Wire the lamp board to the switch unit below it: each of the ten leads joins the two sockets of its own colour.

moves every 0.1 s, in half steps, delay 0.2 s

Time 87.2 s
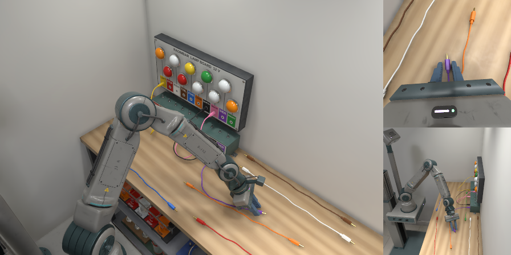C541 R560732403555582485475499403022e461626413

R500500500498500500478
hold
hold
hold
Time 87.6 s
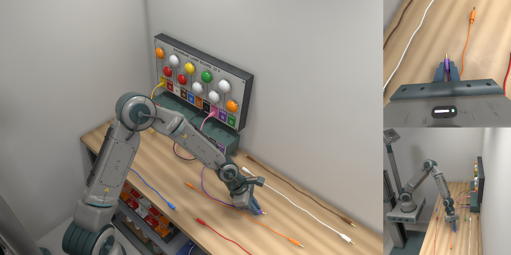C541 R560732403555582484475499403013e461626413

hold
hold
R499470506
R493438513
R483408531
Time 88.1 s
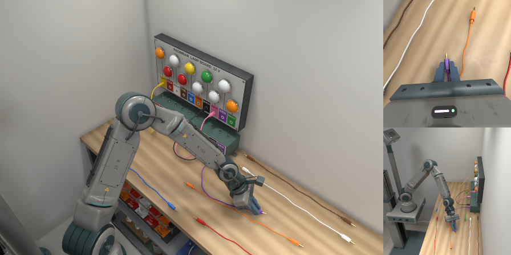C541 R560732403556582484475498403012e461627414

R471400549
R460402571500494500500e419476495
R452412584500484500500e423474488
R447424595500468500500
